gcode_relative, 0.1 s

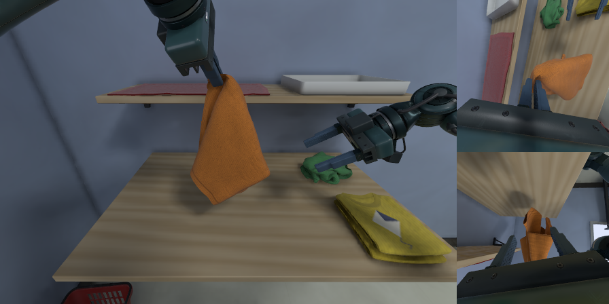R 477 -200 1028, 16 81 -56, -96 1 -27, 69. L 480 22 1192, 68 -27 -68, -71 1 -71, 6. Base. Head 0 28. Camera 121 0 1222, 88 0 -47, 0 -100 0

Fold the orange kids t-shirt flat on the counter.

T2 G91 G1 X0.0 Y0.0 Z0.0 A0.0 B0.0 C0.0 S5.6
